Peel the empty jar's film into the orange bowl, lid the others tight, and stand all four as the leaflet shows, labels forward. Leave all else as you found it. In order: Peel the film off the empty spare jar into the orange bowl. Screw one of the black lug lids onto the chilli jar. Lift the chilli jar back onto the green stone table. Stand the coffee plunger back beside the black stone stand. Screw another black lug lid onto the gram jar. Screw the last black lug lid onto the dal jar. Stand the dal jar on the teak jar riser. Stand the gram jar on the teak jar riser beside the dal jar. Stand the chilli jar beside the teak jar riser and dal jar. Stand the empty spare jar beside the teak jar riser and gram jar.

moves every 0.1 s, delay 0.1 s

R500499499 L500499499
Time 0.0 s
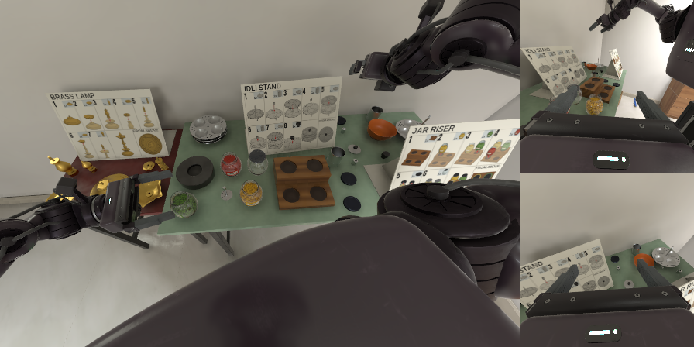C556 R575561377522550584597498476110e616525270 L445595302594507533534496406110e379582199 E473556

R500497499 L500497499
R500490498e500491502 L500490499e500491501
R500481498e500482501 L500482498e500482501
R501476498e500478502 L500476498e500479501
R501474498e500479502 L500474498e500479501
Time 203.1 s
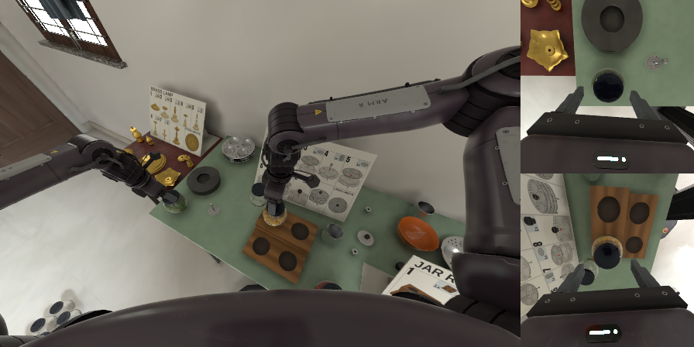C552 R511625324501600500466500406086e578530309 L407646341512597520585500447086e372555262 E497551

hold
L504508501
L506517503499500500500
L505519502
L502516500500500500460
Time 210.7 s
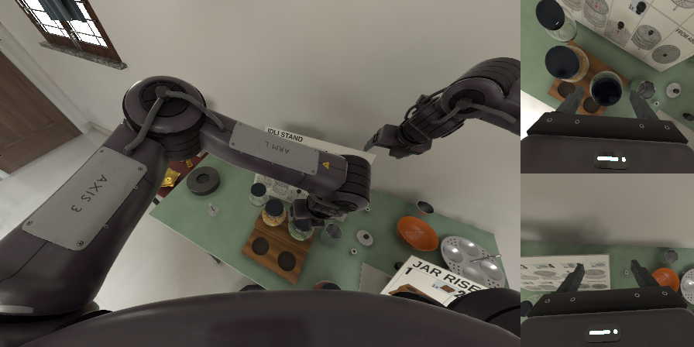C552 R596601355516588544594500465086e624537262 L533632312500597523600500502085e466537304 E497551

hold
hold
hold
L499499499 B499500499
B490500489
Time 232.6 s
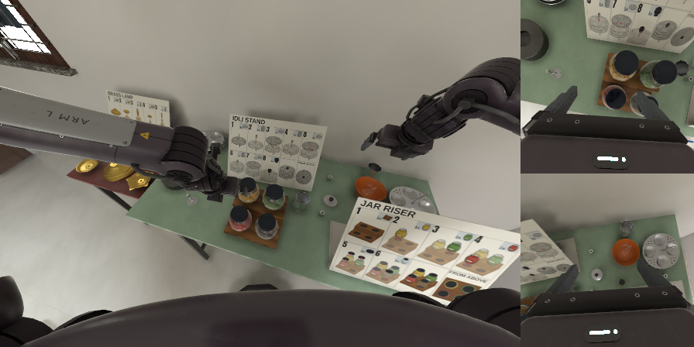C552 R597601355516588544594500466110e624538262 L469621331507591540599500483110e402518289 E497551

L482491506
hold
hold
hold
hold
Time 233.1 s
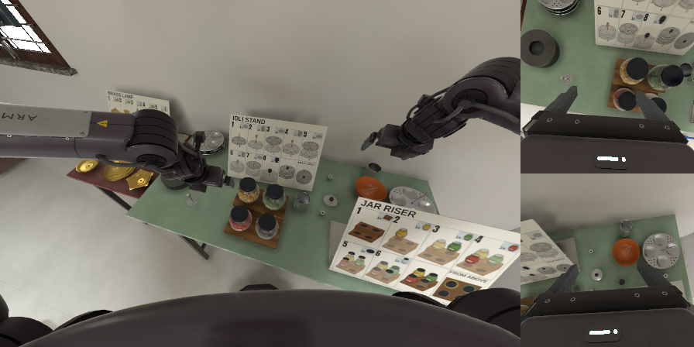C552 R597601355516588544594500465110e625538262 L461616334508591540598500481110e392521283 E497552

hold
L499499499500501500500
hold
hold
L499500499
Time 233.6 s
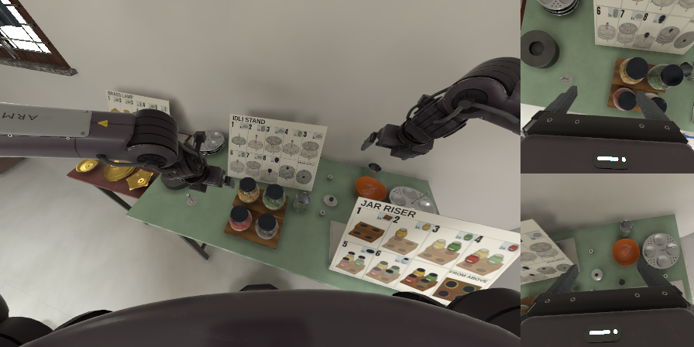C552 R597601355516588544594500465110e625538262 L461616334508591540598500480110e392521283 E497552

hold
hold
hold
hold
hold
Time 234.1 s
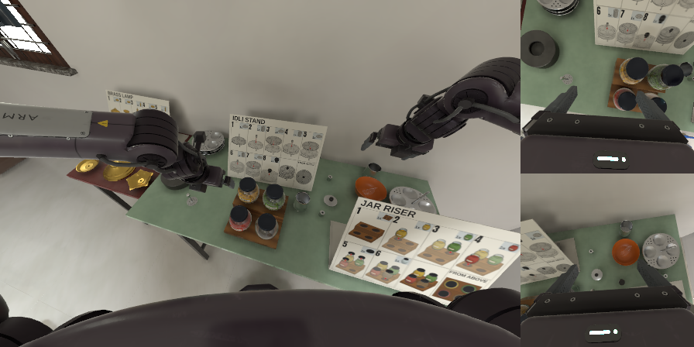C552 R597601355516588544594500465110e625538262 L461616335508591540598500480110e392521283 E497552

hold
hold
hold
hold
hold
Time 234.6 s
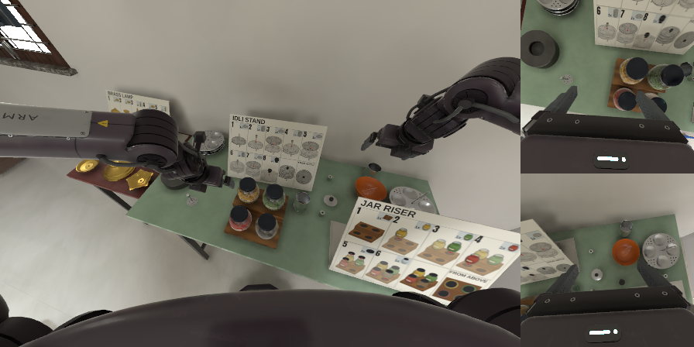C552 R597601355516588544594500465110e625538262 L461616335508591540598500480110e392521283 E497552

done
